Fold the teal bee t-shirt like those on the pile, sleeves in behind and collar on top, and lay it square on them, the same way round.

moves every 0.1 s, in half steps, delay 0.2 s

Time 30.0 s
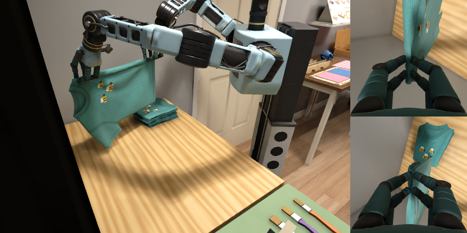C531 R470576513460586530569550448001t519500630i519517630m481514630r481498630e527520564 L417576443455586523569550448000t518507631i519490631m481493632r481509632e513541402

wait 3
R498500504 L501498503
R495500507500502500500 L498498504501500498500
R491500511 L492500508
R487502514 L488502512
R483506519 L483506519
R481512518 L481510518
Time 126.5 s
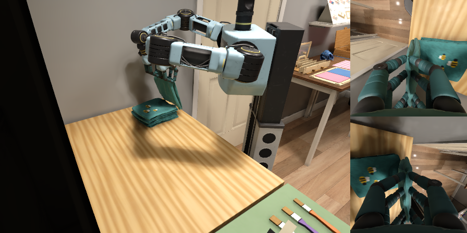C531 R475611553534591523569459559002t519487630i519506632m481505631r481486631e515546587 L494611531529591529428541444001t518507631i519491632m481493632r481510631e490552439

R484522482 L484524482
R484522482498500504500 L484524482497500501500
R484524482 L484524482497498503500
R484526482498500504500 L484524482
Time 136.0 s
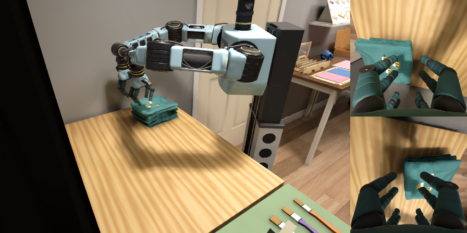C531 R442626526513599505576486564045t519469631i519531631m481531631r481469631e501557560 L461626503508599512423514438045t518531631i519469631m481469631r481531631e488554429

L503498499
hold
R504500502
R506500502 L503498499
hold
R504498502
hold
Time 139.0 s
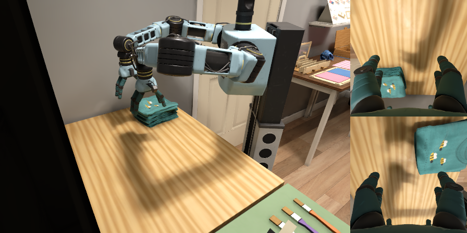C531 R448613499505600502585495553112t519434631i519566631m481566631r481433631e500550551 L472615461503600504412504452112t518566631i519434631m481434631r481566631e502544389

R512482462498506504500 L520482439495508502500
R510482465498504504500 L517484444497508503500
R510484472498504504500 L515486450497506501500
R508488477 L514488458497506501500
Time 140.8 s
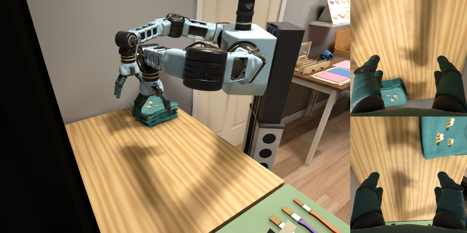C531 R451608486500600500588500547112t519434631i519566631m481566631r481433631e500547545 L478610440500600500408500460112t518566631i519434631m481434631r481566631e516546375

done
